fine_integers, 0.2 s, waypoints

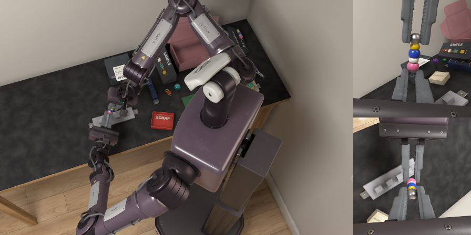R 483 -23 206, 42 20 -88, 75 48 46, 15. L 505 -3 149, 41 -91 3, -81 -37 -45, 11. Base. Camera -70 465 1521, 21 -39 -90, -87 -50 2
48319,-2347,20589,13628,24527,5678,1510,50495,-255,14876,13144,-13836,18467,1071,0,0,0

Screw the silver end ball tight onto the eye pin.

48310,-2331,20517,19133,21610,6571,1060,50496,-288,14877,13141,-13824,18465,0,7,-4,3
